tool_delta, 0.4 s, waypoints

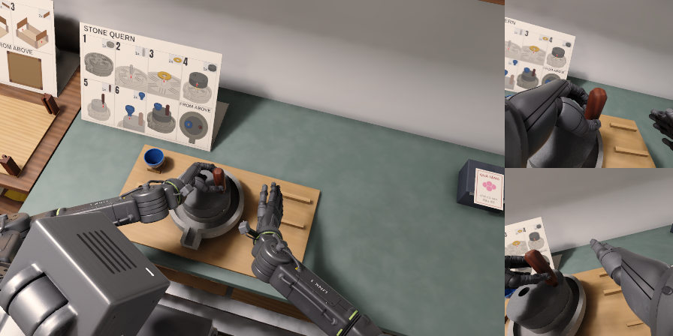R 12 1043 522, -60 60 53, 66 0 75, 25, tips 47 87 63, 23 120 81, 4 129 86, -15 122 82, -34 103 72. L -61 1033 590, 81 58 8, 9 0 -100, 21, tips 13 -22 105, 20 -55 105, 6 -55 106, -8 -34 48, -18 -34 43. Base. Camera 1219, 2 85 52, 100 -2 0

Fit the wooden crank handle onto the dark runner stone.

R500500500500500500499t500500500r500499501l500500500 L493500508500500500486t501488497i499506499m500507498r500500500l500500500 B500500500
